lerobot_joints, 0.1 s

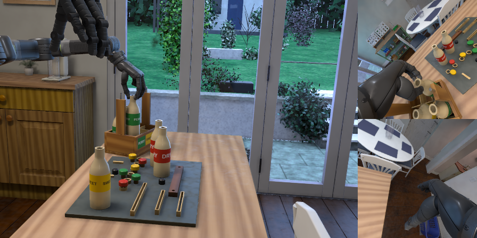R joints 114 38 -81 70 -109 94 -132, 595 -287 461, 0 0 -100, 94 -34 0, 96, tips 15 -12 123, 21 106 124, 4 106 125, -13 107 122, -28 104 102. L joints 112 94 -105 101 88 -57 2, 427 513 238, 4 0 -100, -100 9 -4, 17, tips 15 -30 124, 24 -61 125, 5 -62 125, -10 -43 56, -22 -42 51. Torso joints 324. Base. Camera 898 -899 494, -19 96 -23, 98 21 4
{"right_j1.pos": 114.4, "right_j2.pos": 37.8, "right_j3.pos": -81.5, "right_j4.pos": 70.0, "right_j5.pos": -109.4, "right_j6.pos": 94.1, "right_j7.pos": -132.3, "right_grip.pos": 100, "right_thumb_x.pos": 15.0, "right_thumb_y.pos": -12.0, "right_thumb_z.pos": 123.1, "right_index_x.pos": 21.1, "right_index_y.pos": 105.6, "right_index_z.pos": 124.2, "right_middle_x.pos": 4.0, "right_middle_y.pos": 106.3, "right_middle_z.pos": 125.3, "right_ring_x.pos": -12.5, "right_ring_y.pos": 106.7, "right_ring_z.pos": 121.6, "right_little_x.pos": -28.1, "right_little_y.pos": 104.4, "right_little_z.pos": 102.2, "left_j1.pos": 112.0, "left_j2.pos": 94.0, "left_j3.pos": -104.8, "left_j4.pos": 100.5, "left_j5.pos": 88.3, "left_j6.pos": -57.1, "left_j7.pos": 1.9, "left_grip.pos": 18, "left_thumb_x.pos": 14.8, "left_thumb_y.pos": -29.8, "left_thumb_z.pos": 123.6, "left_index_x.pos": 23.9, "left_index_y.pos": -61.1, "left_index_z.pos": 125.3, "left_middle_x.pos": 5.5, "left_middle_y.pos": -62.3, "left_middle_z.pos": 124.9, "left_ring_x.pos": -10.2, "left_ring_y.pos": -42.7, "left_ring_z.pos": 56.0, "left_little_x.pos": -21.9, "left_little_y.pos": -41.6, "left_little_z.pos": 50.9, "t1.pos": 323.9, "forward.pos": 0.0, "left.pos": 0.0, "turn_left.pos": 0.0}

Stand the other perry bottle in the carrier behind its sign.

{"right_j1.pos": 114.4, "right_j2.pos": 37.8, "right_j3.pos": -81.5, "right_j4.pos": 70.0, "right_j5.pos": -109.4, "right_j6.pos": 94.1, "right_j7.pos": -132.3, "right_grip.pos": 100, "right_thumb_x.pos": 14.9, "right_thumb_y.pos": -12.0, "right_thumb_z.pos": 123.1, "right_index_x.pos": 21.1, "right_index_y.pos": 105.6, "right_index_z.pos": 124.3, "right_middle_x.pos": 3.9, "right_middle_y.pos": 106.3, "right_middle_z.pos": 125.3, "right_ring_x.pos": -12.6, "right_ring_y.pos": 106.7, "right_ring_z.pos": 121.6, "right_little_x.pos": -28.2, "right_little_y.pos": 104.3, "right_little_z.pos": 102.2, "left_j1.pos": 111.7, "left_j2.pos": 94.0, "left_j3.pos": -105.0, "left_j4.pos": 100.5, "left_j5.pos": 88.3, "left_j6.pos": -56.5, "left_j7.pos": 1.9, "left_grip.pos": 2, "left_thumb_x.pos": 16.3, "left_thumb_y.pos": -50.8, "left_thumb_z.pos": 116.1, "left_index_x.pos": 21.7, "left_index_y.pos": -49.3, "left_index_z.pos": 121.2, "left_middle_x.pos": 5.4, "left_middle_y.pos": -52.3, "left_middle_z.pos": 120.3, "left_ring_x.pos": -10.5, "left_ring_y.pos": -42.2, "left_ring_z.pos": 55.8, "left_little_x.pos": -21.4, "left_little_y.pos": -41.2, "left_little_z.pos": 51.2, "t1.pos": 323.9, "forward.pos": 0.1, "left.pos": 0.0, "turn_left.pos": 0.0}
